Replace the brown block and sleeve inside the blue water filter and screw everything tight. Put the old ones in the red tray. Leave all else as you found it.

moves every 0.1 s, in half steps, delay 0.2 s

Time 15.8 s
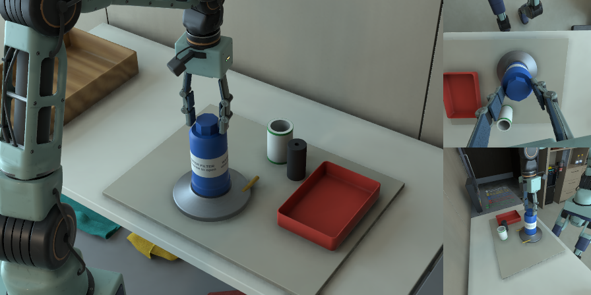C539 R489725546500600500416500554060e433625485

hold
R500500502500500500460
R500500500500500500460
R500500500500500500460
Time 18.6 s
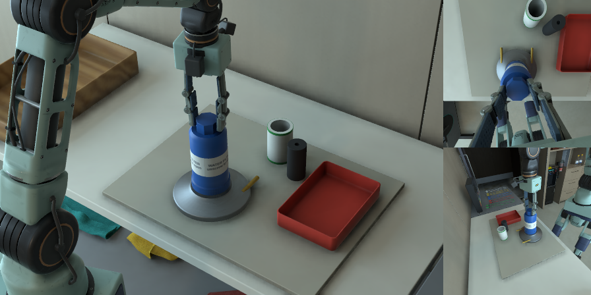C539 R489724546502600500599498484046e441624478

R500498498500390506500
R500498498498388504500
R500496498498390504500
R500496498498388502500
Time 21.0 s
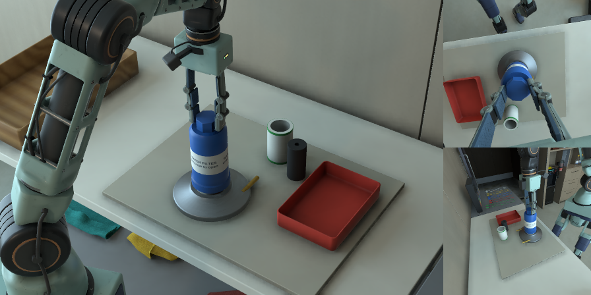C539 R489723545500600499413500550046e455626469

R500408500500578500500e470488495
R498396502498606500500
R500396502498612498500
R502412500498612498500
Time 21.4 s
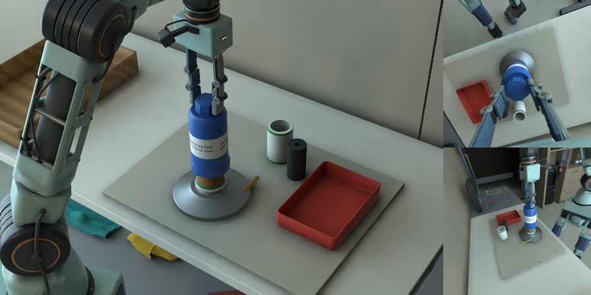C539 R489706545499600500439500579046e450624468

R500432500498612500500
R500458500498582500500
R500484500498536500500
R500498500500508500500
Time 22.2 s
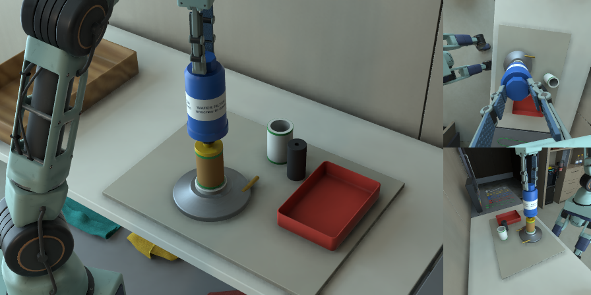C539 R489688546499600500526500597046e446623469

R461480518500558500500
R433496531498588500500
R415522537498604500500
R409546540498610500500
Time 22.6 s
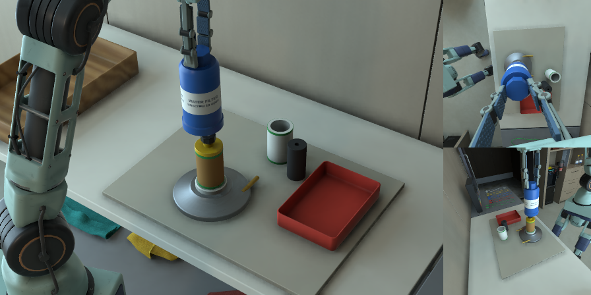C539 R483684548500600500556500583046e442622471

R423566533498610500500
R437582526500610500500
R453594520500610500500
R465600515500610500500e507506520
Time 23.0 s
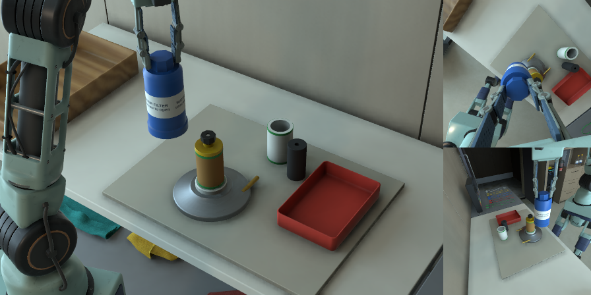C539 R466694556500600499597500523046e438622473

R478604509500610500500e513508524
R488606504498612500500
R494588502500592500500
R498568500500566498500
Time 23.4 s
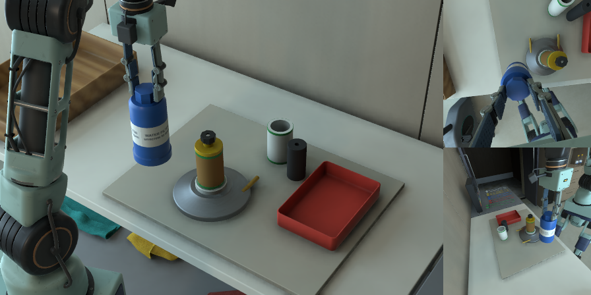C539 R458719560500600500576500434046e440623479

R500540498500538500500
R500520498500514500500
R500508500500502500500
hold
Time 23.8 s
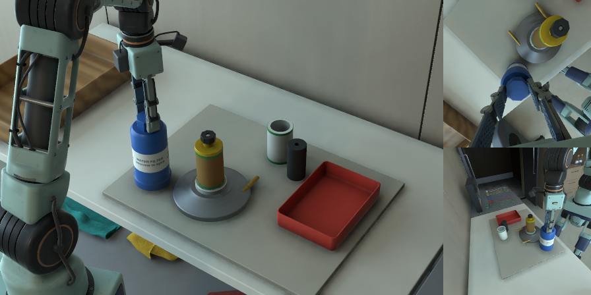C539 R457733560500600500541500409046e440625483

hold
R500500500
R500500500
hold
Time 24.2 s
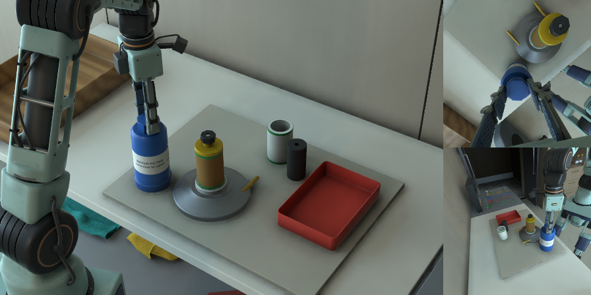C539 R457733560500600500541500409046e440625483

hold
R500500500500500500514
hold
hold
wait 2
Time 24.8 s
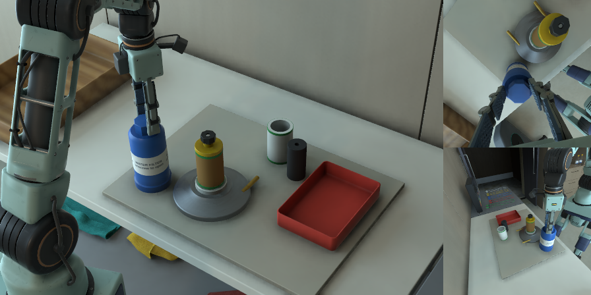C539 R457733560500600500541500409060e440625483

R500488500
R500472500500506500500
R502458500500542500500
R504448498500584500500
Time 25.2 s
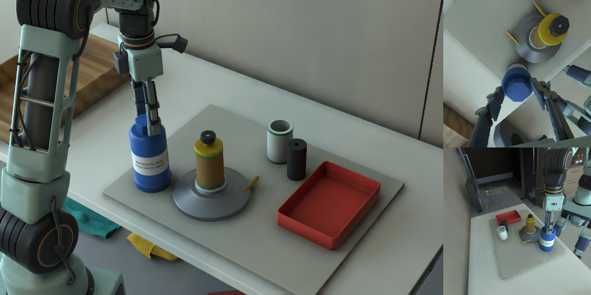C539 R457731560500600500540500409060e440624482

R520450491498606498500
R537458483498616498500
R561474476500614500500
R577484467500612500500
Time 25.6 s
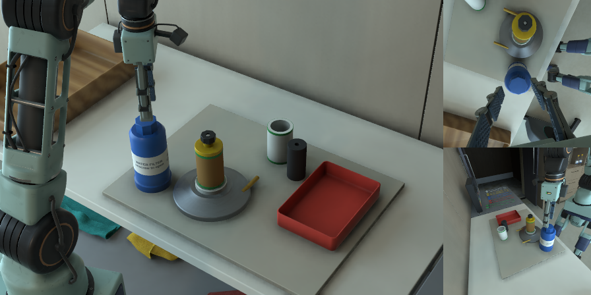C539 R460721558500600500477500403060e436623478

R585498463498612500500
R587510463498616500500
R577524467498614498500
R563532472498610498500
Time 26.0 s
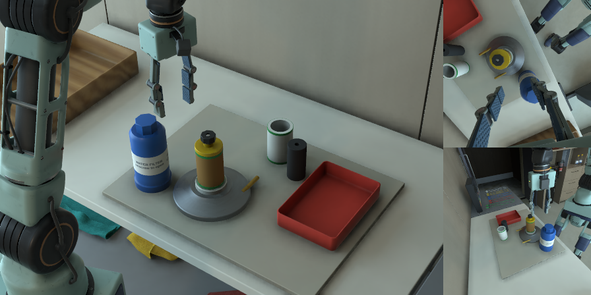C539 R477718551499600500411499455060e438623477

R535528485498580498500e514504505
R514520493498546498500
R502514498500530498500
R500512500500526498500
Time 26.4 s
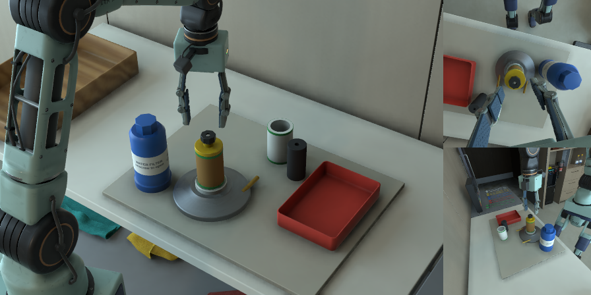C539 R488724546499600500403499523060e441624479

R500510500500524498500
R500512500500526500500
R500514500500526500500e487504519
R502516498500526500500e465506535
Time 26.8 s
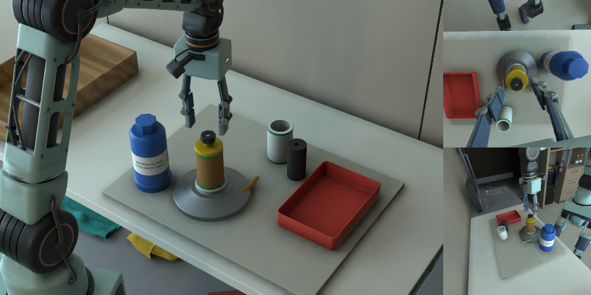C539 R488726546500600500409500540060e441624480

R500514500500528500500e452508546
R500510500498530500500e446512550
R502510500498532500500e442518556
R502510500500530498500e442524556
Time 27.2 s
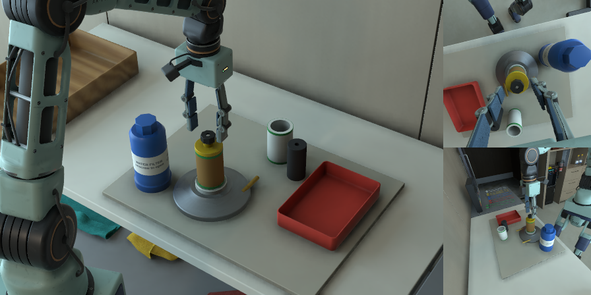C539 R489730545499600500421499561060e431626489

R502508500500532498500e442530556
R502508500500532498500e444536560
R502510500498532500500e446544564
R502508500500524500500e460540552
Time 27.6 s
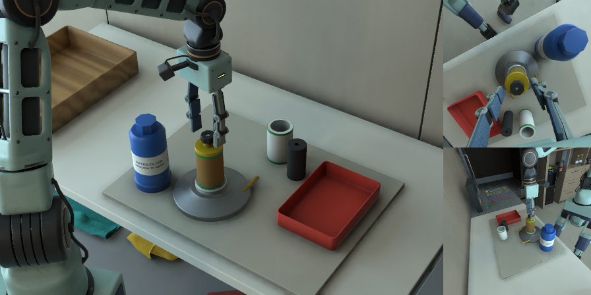C539 R489732546499600500435500576060e422630499

R502504500500512498500
hold
hold
hold
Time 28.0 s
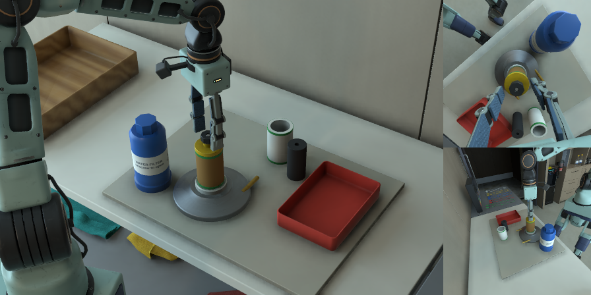C539 R489733546500600500450500586060e414637508

R500500500500498500460
R500500500500498500460
R500500500500500500460
R500500500500500500460
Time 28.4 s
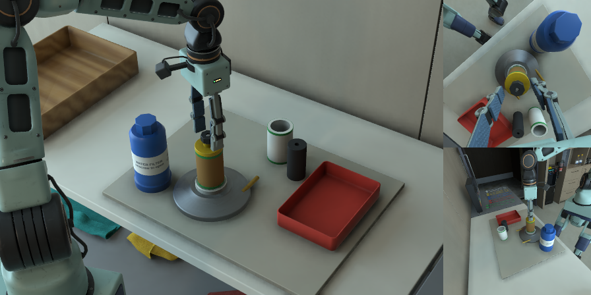C539 R489733546500600500449500586054e414637508

R500500500500500500460
R500500500500500500471
hold
hold
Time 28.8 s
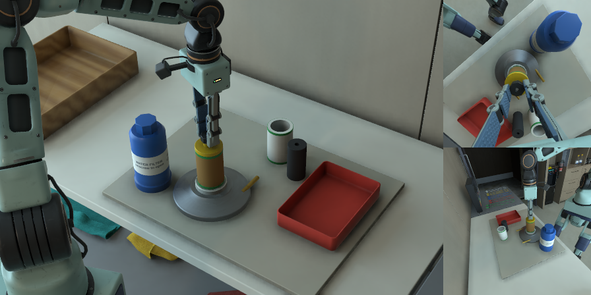C539 R489733546500600500449500586029e414637508

R500500500500474500500
R500500500500426502500
R500500500500394502500
R500500500502386502500
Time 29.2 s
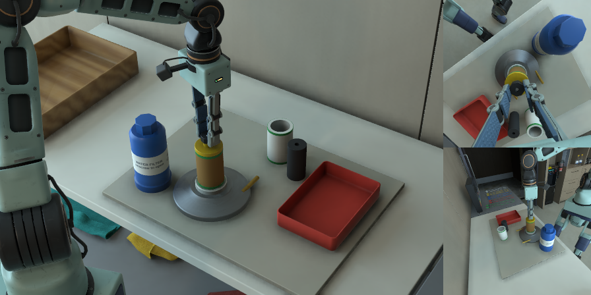C539 R489733546500600500428500570028e416635506

R500500500502382502500
R500500500502384502500
R500500500502382504500
R500500500502384504500
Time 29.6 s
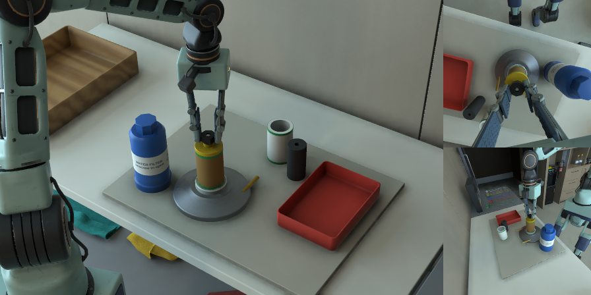C539 R489733546501600500401501488028e422630499

R500498500502382504500
R500498500500382504500
R500498498500384504500
R500498498500386504500
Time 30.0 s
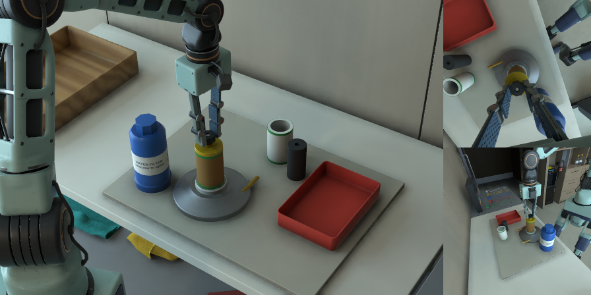C539 R489733546501600500438501422028e426628495

R500498498500382504500
R500498498500382504500
R500498498500384502500
R498498498500382502500
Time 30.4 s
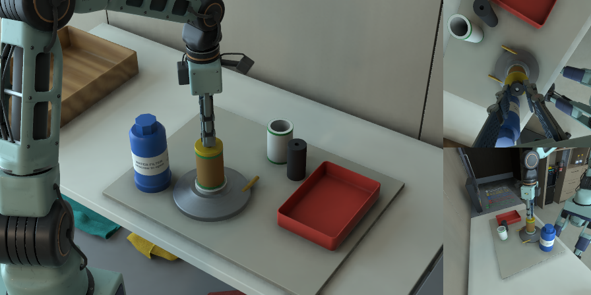C539 R489733546501600500531500405029e432626490

R500498498500382502500e512498494
R500498498500382502500
R500498498500384504500
R500498498500384504500
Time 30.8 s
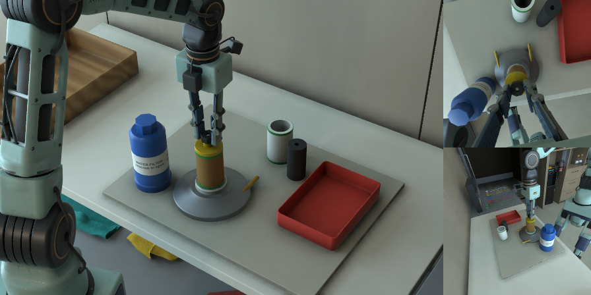C539 R489733546501600500594499466028e434625487

R500498498500382504500
R500498498500382504500
R500498498500384504500
R500498498500386504500
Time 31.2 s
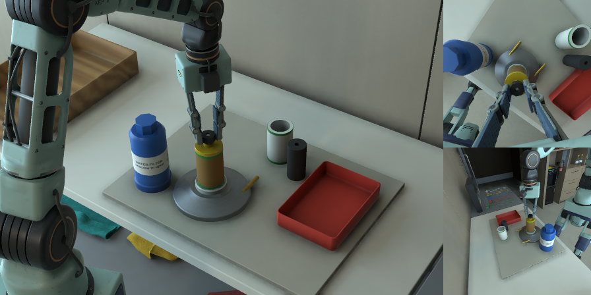C539 R489733546501600500591499542028e437625486

R500498498500386504500
R500498498500382504500
R500498498500384502500
R500498498500384502500
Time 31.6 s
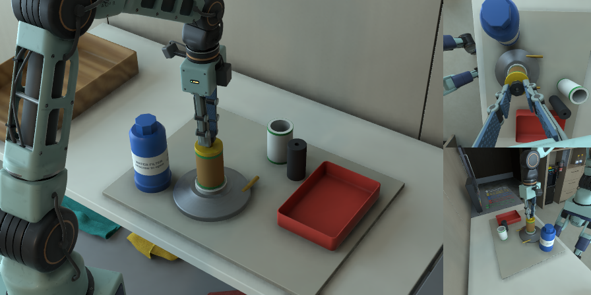C539 R489733546501600500513500599029e440625483

R500498498500404502500
R500498498500440502500
R500498498500464502500
R500498498500472502500
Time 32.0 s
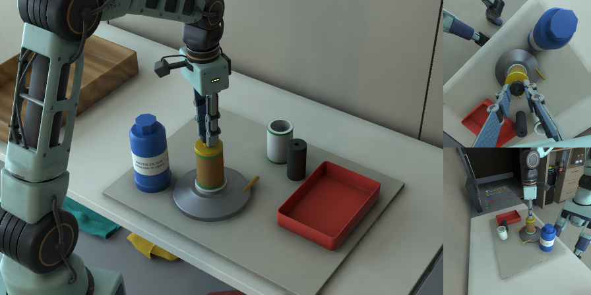C539 R489733546501600500447500585028e442625481

R500498498500472502500
R500498498500472502500
R500500498500472502500e514502493
R500500498500474502500e537504479
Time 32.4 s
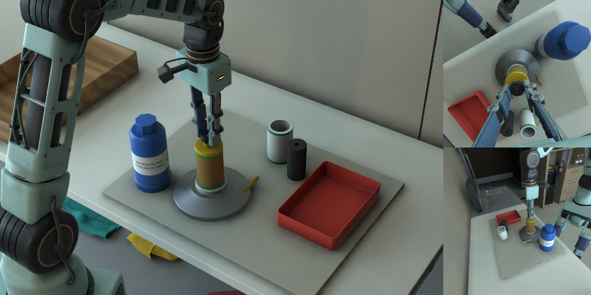C539 R489733546501600500430501571028e443625481

R500498498500476502500e547506470
hold
R500498498500496502500
hold
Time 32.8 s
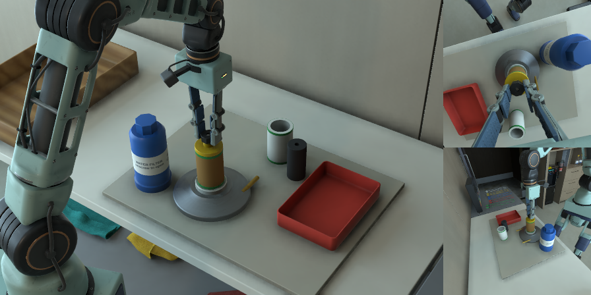C539 R489733546501600500419501559028e449625477

hold
R500498498500502502513
hold
hold
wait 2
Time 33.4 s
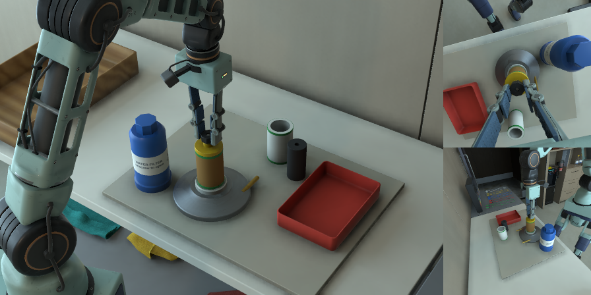C539 R489733546501600500419501558028e450625476

hold
R500500502500516502500
R500500502500560500500
R500502500498598500500
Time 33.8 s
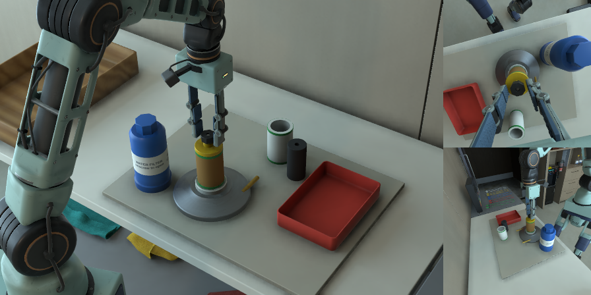C539 R489732546500600500422500562042e450626476

R498502500498614500500
R498500502498618498500
R498500500498618498500
R500500500498618500500
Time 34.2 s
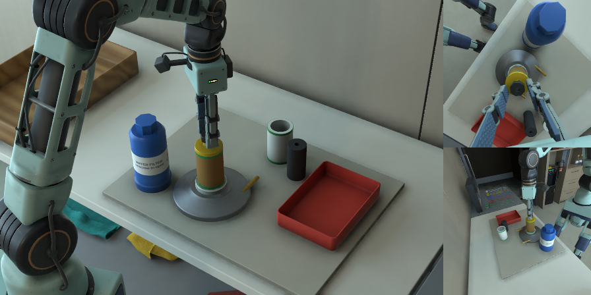C539 R489733546500600500492500600042e447625478

R502500500498618500500
R500500500498616498500
R498500500498616498500
R498500500500618498500
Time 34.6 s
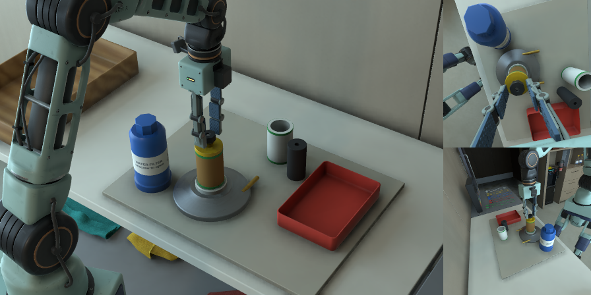C539 R489733546499600500564501577042e445625480

R500500500500618498500
R500500500498618500500
R500500500498618500500
R502500500498618500500
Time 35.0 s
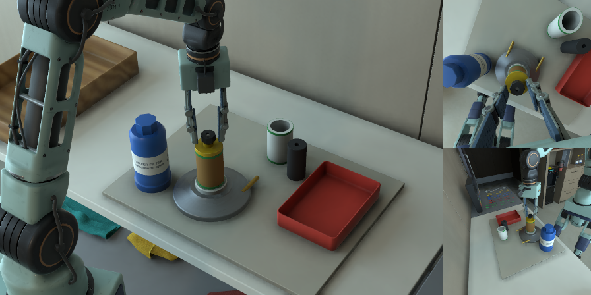C539 R489733546500600500599500486042e442625482

R500500500498618498500
R500500500498616498500
R500500500500618498500
R500500500500618500500
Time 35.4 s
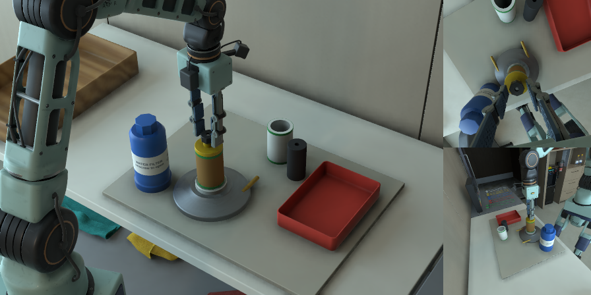C539 R489733546500600499560500420042e440625484

R500500500498616500500
R500500500498620500500
R500500500498618498500
R500500500498616498500
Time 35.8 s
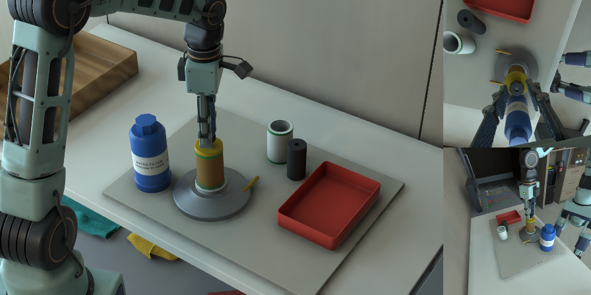C539 R489733546500600500463500407042e437625486

R500500500498618498500
R500500500500618498500
R500500500500616498500
R500500500498618500500e492502508
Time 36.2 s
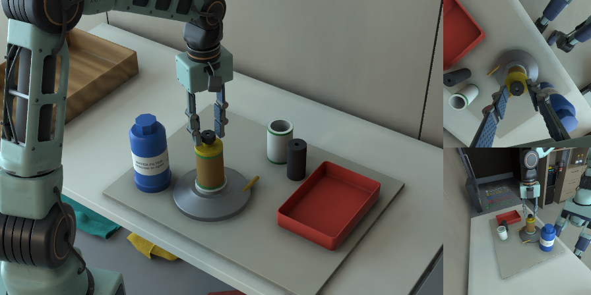C539 R489733546500600500405500469042e434626488

R500502500498616500500
R502502500498602498500
R498500500500556500500
R500498500500518500500
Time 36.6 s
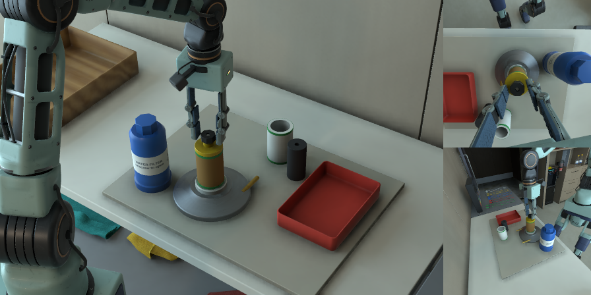C539 R489733546500600500414500552042e431627491

hold
hold
R498502500500500500460
R500500500500500500460
R500500500500500500460
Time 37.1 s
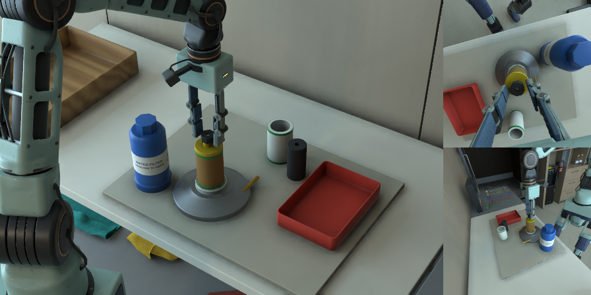C539 R489733546500600500419500559042e431627491

R500500500500500500465
hold
hold
R500500500500484500500
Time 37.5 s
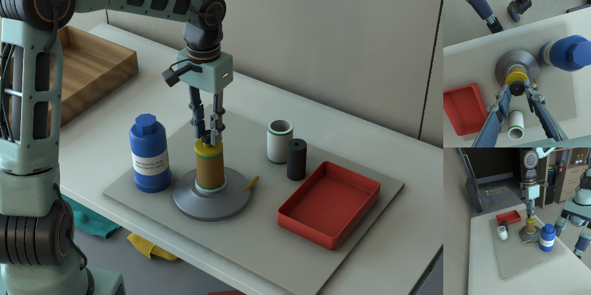C539 R489733546500600500419500559029e431627491

R500500500500440500500
R500500500502400500500
R500500500502386502500
R500500500502382502500
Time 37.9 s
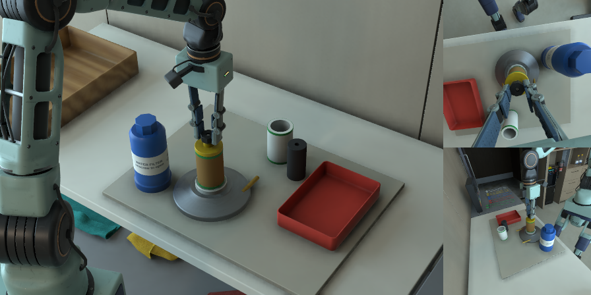C539 R489733546500600500409500541028e432626490

R500500500502382502500
R500500500502384504500
R500500500502382504500
R500500500502380504500
